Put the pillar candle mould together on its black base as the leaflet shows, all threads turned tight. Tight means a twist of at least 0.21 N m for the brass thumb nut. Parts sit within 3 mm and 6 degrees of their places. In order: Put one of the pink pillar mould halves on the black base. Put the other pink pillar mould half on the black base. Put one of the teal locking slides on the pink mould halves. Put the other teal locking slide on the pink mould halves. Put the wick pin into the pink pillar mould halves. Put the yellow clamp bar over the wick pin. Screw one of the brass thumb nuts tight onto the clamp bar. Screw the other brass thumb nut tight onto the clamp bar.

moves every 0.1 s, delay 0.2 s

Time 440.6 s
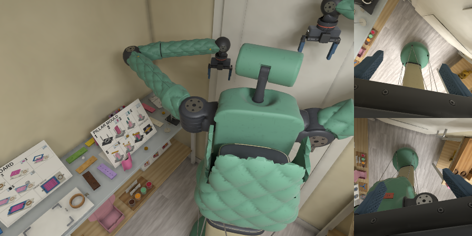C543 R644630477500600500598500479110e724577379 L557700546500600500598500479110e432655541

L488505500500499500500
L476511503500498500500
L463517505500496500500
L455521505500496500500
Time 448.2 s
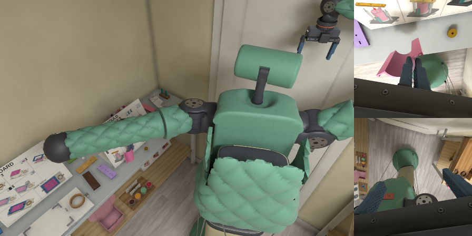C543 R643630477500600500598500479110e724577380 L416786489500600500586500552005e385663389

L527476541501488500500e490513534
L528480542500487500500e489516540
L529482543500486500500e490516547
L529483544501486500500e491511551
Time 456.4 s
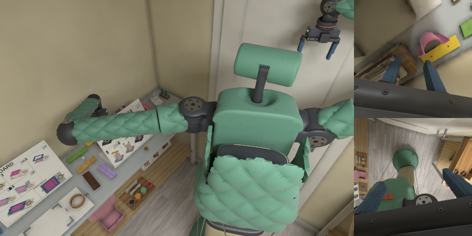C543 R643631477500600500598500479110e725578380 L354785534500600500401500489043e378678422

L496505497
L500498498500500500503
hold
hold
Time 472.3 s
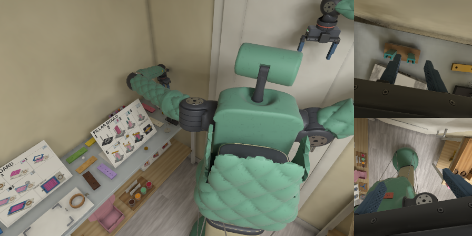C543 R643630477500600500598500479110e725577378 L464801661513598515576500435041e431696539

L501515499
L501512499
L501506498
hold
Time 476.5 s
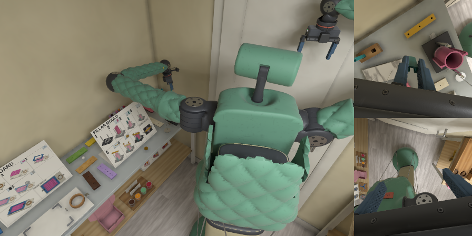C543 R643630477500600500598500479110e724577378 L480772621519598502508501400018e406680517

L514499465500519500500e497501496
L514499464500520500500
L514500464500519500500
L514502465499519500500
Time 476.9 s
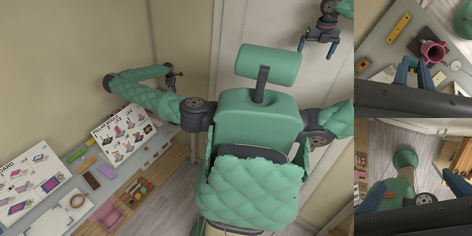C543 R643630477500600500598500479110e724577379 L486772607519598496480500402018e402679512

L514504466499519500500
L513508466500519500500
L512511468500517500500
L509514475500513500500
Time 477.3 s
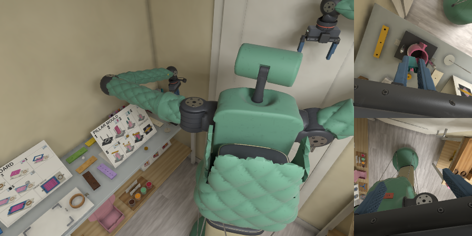C543 R643630477500600500598500479110e724577379 L492774592517598491453500412018e400680509

L506514485500508500500
L504509492500505500500
L501502497
hold
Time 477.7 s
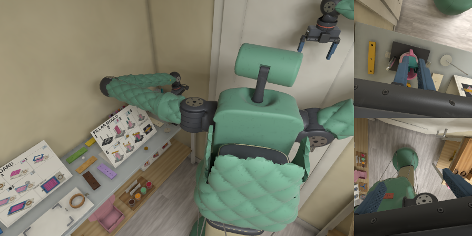C543 R643630477500600500598500479110e724577379 L495780583515598488438500421018e401682509

hold
L501501499500499500500
L501505500
L501507500500499500500e505502507
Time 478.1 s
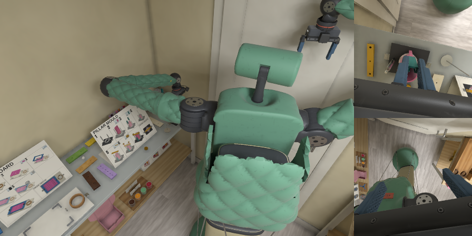C543 R643630477500600500598500479110e724577379 L495781583515598488438500422018e401682509

L501506499e505500507
L501503499
hold
hold
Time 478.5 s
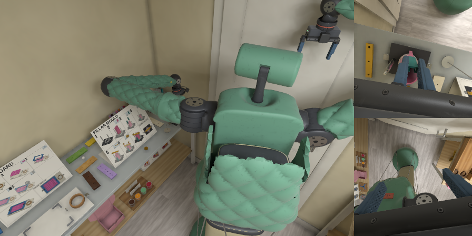C543 R643630477500600500598500479110e724577379 L495784584515598488439500421018e401682510

hold
L501508498
L501518498
L501524499
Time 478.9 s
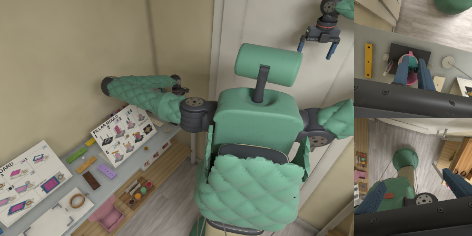C543 R643630477500600500598500479110e724577379 L495786584515598488439500421018e402683511

L501523500
L500525499
L500525499
L501524498
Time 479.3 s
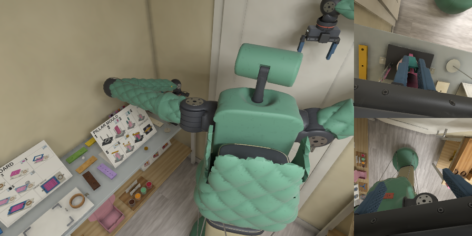C543 R643630477500600500598500479110e724577379 L495797584516598488439500421018e404687513

L501521498
L500515498
L501508499e506503507
L501503499e506499508
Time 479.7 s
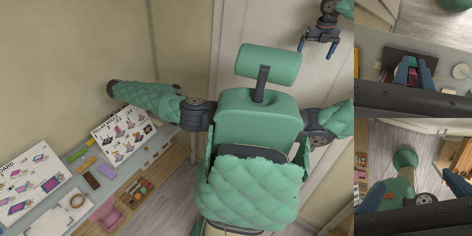C543 R643630477500600500598500479110e724577379 L495806583515598488439500421018e406691515

Le504501505
hold
hold
L501500499500500500515
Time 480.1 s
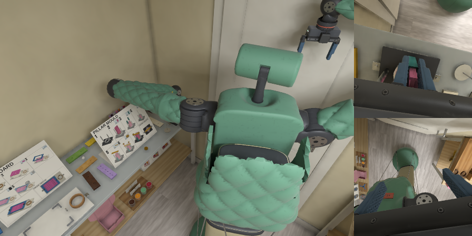C543 R644630477500600500598500479110e724577379 L495807583515598488439500421018e406690516

hold
hold
hold
L501495498
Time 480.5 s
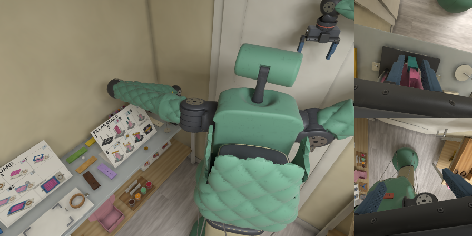C543 R643630477500600500598500479110e724577379 L496808584516598488439500421033e406691516

L501486498
L500475499
L499462501500499500500
L498454505500497500500
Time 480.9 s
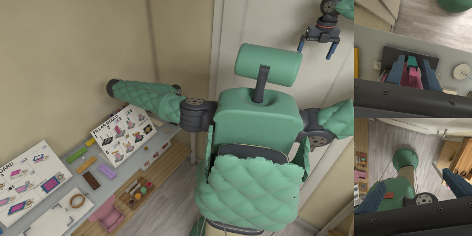C543 R643630477500600500598500479110e724577379 L496803583516598488439500421033e405689514

L494455514500492500500
L489463524500487500500e500487502
L486475531500483500500e503493505
L486487534500482500500e506497509
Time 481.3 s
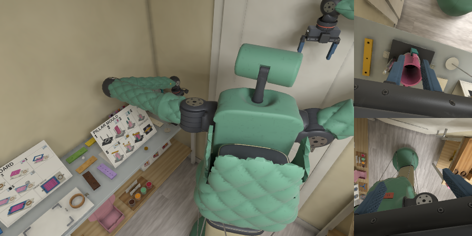C543 R643630476500600500598500479110e724577379 L492785590517598490448500415033e402683511

L485494534500482500500e508500511
L485496534500482500500e509502512
L484498533500482501500
L484500533500482501500
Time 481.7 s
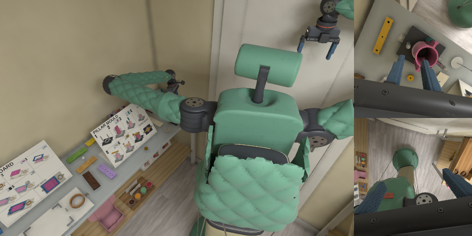C543 R643630477500600500598500479110e724577379 L486782605519598494473500404033e404682514

L485500533501482500500
L484500533501482500500
L484500535501481500500
L485501534501482500500
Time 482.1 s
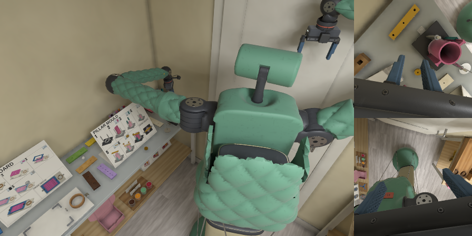C543 R643630477500600500598500479110e724578379 L478783620520598499500499400033e407683518

L484501534501482501500
L484501533500482501500
L484502533500482500500
L483503534501482500503
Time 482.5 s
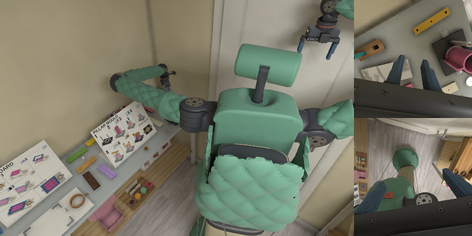C543 R643630477500600500598500479110e724578379 L471784635519598505526499403033e412685524

L484505533501482501500e522506520
L485507533501482501504e525507522
L485509533501482500500
L484512533501482500505
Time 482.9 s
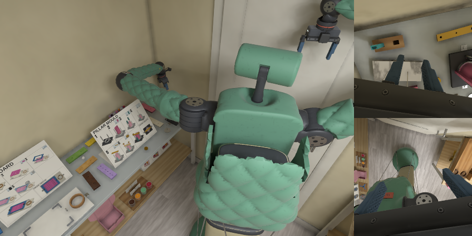C543 R643630477500600500598500479110e725577379 L464787650517598510551499414039e419688531

L484515532501482501500
L485516530500483501500
L489514523501487501500
L492510516501491501500
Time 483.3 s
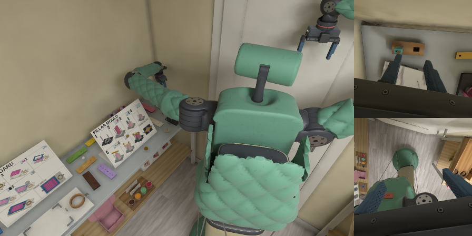C543 R643630477500600500598500479110e725577378 L457794664514598514572499430044e430693539

L496504507
R501499497 L500499501501499500503
hold
hold
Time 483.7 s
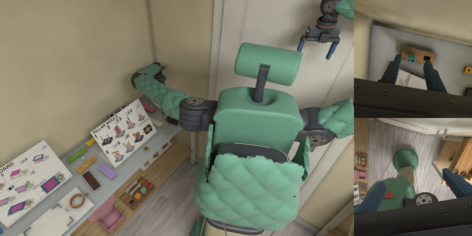C543 R643630477500600500598500479110e725577378 L454798669513598515577500437044e435696542

hold
hold
hold
hold
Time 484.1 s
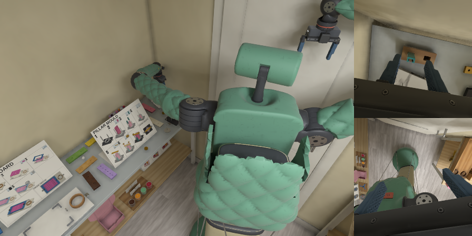C543 R643630477500600500598500479110e725577378 L455797669513598516577500436047e435696542

L500505499500500500493
L500513500500501500489
L501517500
L501516500500501501486
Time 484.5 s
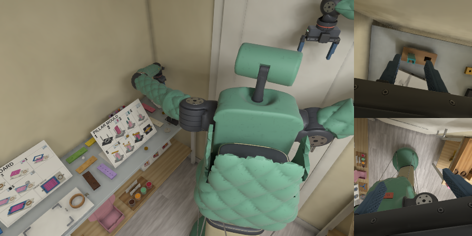C543 R643630477500600500598500479110e725577378 L454801669513598515577500436046e437699543

L501514499
L501512498
L500506498
hold
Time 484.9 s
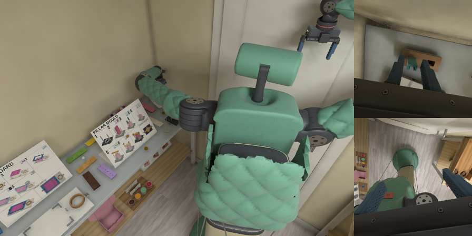C543 R644630477500600500598500479110e725577378 L454808669512598515576500435032e441703544

hold
L501497498500500500468
hold
hold
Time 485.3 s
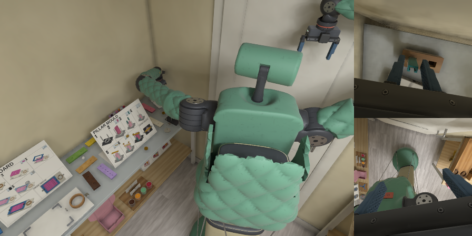C543 R643630477500600500598500479110e725577378 L454809669513598515576500435032e441703544

hold
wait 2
L501496499
L501488499
L501480498
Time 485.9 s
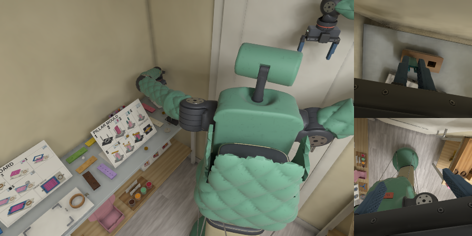C543 R643630477500600500598500479110e724577378 L454809669513598515576500435018e442703544

L500477498
L500479498
L501486498
hold
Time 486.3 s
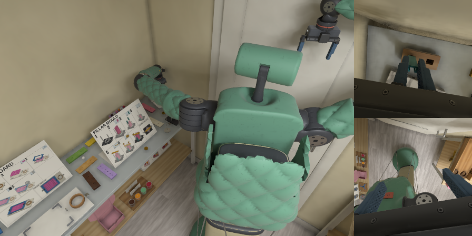C543 R643630477500600500598500479110e725577378 L454801669512598515576500435018e438699543

hold
hold
L503488495500507500500
L504478490500515500500
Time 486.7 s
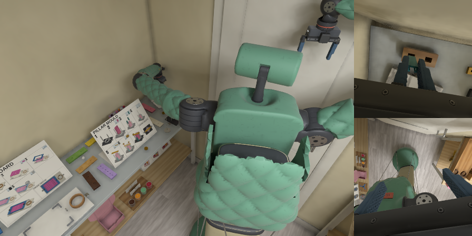C543 R644630477500600500598500479110e724577378 L454800669513598515576500435018e438698543

L505467485500523500500
L506462481500529500500
L507462480500533500500
L507468479500534500500
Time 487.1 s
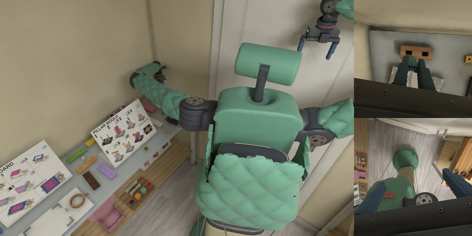C543 R643630477500600500598500479110e725577378 L456791665516598512558500418018e430692539

L507474480499534500500e497491499
L507479480499534500500e499492500
L507483481499534500500e501495501
L506487480499533500500
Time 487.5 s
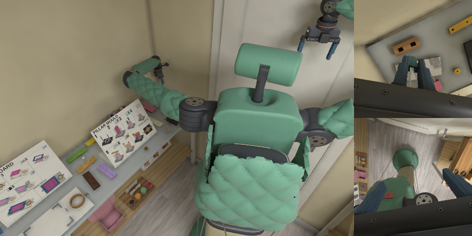C543 R643630477500600500598500479110e725577379 L459779657519598503511500401018e425687536

L505491479500533500500
L505492479500533500500
L505495480500533500500
L506498481499533500500
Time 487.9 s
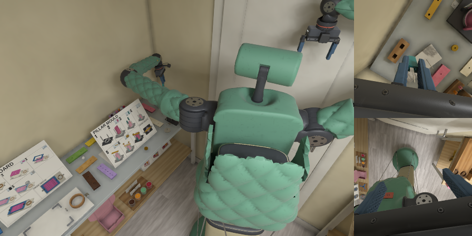C543 R644630477500600500598500479110e725578378 L461774649518598493462500408018e422685533

L506499480499534500500
L505500481500533500500
L505500481500533500500
L504499480500533500500e501497501
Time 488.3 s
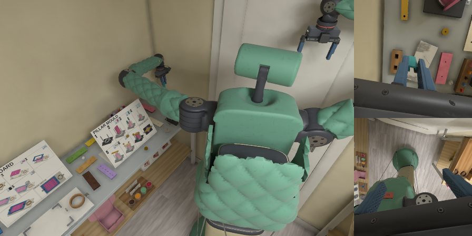C543 R643630477500600500598500479110e725577379 L463774641512598485422500437018e420685532

L504498480500533500500
L504498481500533500500
L506499481500534500500
L505497482500533500500
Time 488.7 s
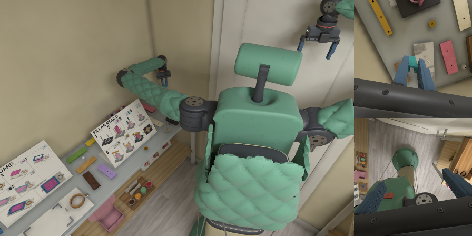C543 R643630477500600500598500479110e725577378 L464775633503598481402500481018e418683530

L504497482500533500500
L504497482500533500500
L505497482499533501500e498496498
L505496482499533501500e497495497
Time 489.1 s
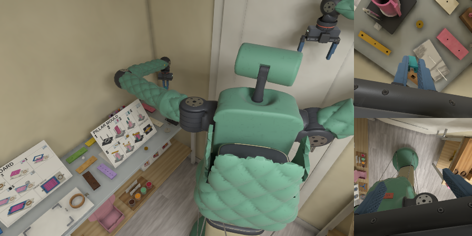C543 R644630477500600500598500479110e725577379 L466775626494598482405500531018e415682527

L505496483500533500500e496497496
L505497483500533500500e496497496
L505497483500533500500
L505497483500533500500
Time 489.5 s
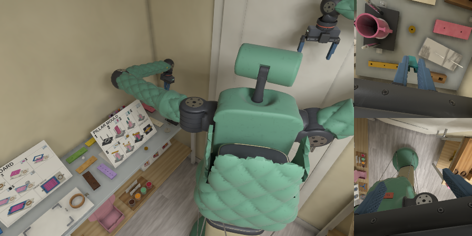C543 R644630477500600500598500479110e724577379 L468774619485598487431499573018e411680523

L505497483499533500500
L507498483499533500500
L506499483500533500500
L506500483500533500500
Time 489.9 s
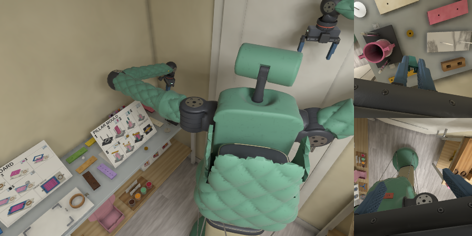C543 R643630477500600500598500479110e724577379 L470774612481598495474500597018e407679519

L506501483500533499500e493498491
L507503483500533499500e493498491
L507505484500531500500e495500493
L506508485500529500500e496503494
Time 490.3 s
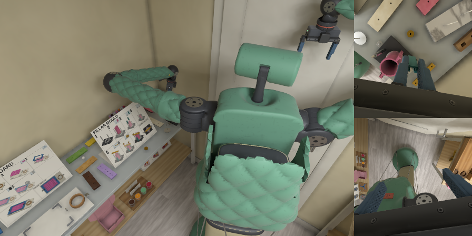C543 R643630477500600500598500479110e724577379 L472775605481598505524500597018e403678513

L505510488500523500500e498502497
L504512492500515500500
L502506496500507500500
L501501498
